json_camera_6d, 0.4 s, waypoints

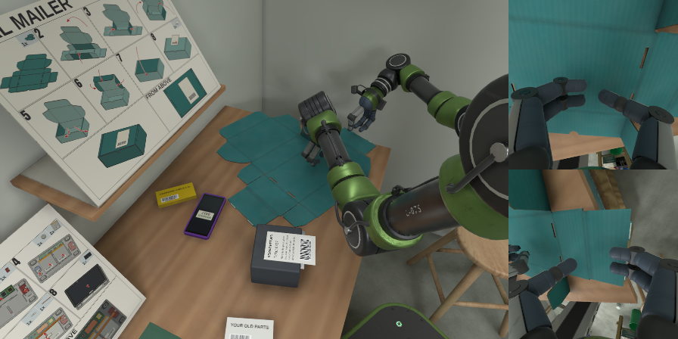R 334 -132 1122, -36 79 49, 69 -13 71, 42, tips 0 -30 129, 12 29 131, -12 29 131. L 198 -31 1037, -6 67 74, 77 -44 46, 15, tips 0 15 125, 12 -16 128, -12 -17 128. Camera 740, -1 -71 -70
{"right": {"position": [0.334, -0.132, 1.122], "rotation": [-0.633, -0.593, 0.498, 0.687, -0.134, 0.714], "gripper": 0.042, "thumb": [0.000, -0.030, 0.129], "index": [0.012, 0.029, 0.131], "middle": [-0.012, 0.029, 0.131]}, "left": {"position": [0.198, -0.031, 1.037], "rotation": [-0.632, -0.600, 0.491, 0.773, -0.437, 0.460], "gripper": 0.015, "thumb": [0.000, 0.015, 0.125], "index": [0.012, -0.016, 0.128], "middle": [-0.012, -0.017, 0.128]}}

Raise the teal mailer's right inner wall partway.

{"right": {"position": [0.360, -0.116, 1.148], "rotation": [-0.638, -0.578, 0.508, 0.680, -0.114, 0.724], "gripper": 0.042, "thumb": [0.000, -0.030, 0.130], "index": [0.012, 0.029, 0.131], "middle": [-0.012, 0.029, 0.131]}, "left": {"position": [0.222, -0.098, 1.102], "rotation": [-0.631, -0.627, 0.456, 0.772, -0.450, 0.448], "gripper": 0.015, "thumb": [0.000, 0.018, 0.129], "index": [0.012, -0.017, 0.130], "middle": [-0.012, -0.017, 0.130]}}
